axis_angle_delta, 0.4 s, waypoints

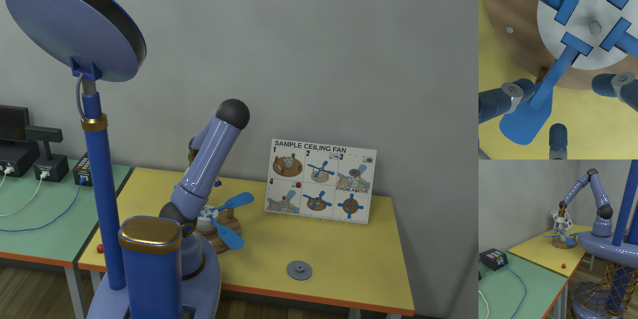R 437 47 129, 13 12 -98, -70 71 -1, 55, tips 0 -32 146, 36 21 145, -28 16 146. Base. Camera -931 -303 1210, 83 11 -54, 16 -99 4

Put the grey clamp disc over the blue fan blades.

position: 0.8 -4.9 3.0; rotation: -0.14 -0.61 -0.78 18.5; gripper: 4.9; thumb: 0.0 0.0 0.0; index: -0.8 -0.4 0.2; middle: 0.0 0.0 0.0
base: 0.0 0.0 0.0
